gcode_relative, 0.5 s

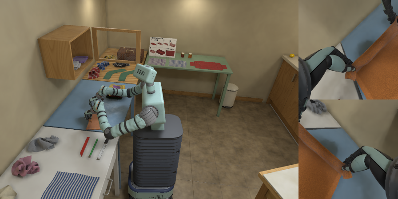R 572 -235 91, 9 7 -99, 99 3 9, 1, tips 12 31 106, 18 45 106, 3 44 106. L 570 -54 90, 8 -10 -99, -99 9 -9, 1, tips 13 -29 106, 17 -43 106, 3 -42 107. Base. Camera 143 1404 1227, -5 -84 -54, -100 3 5

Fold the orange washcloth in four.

T1 G91 G1 X6.6 Y-0.1 Z1.4 A0.2 B-0.3 C0.0 S0.0
T2 G91 G1 X5.7 Y0.1 Z0.6 A0.2 B-0.5 C0.0 S0.0
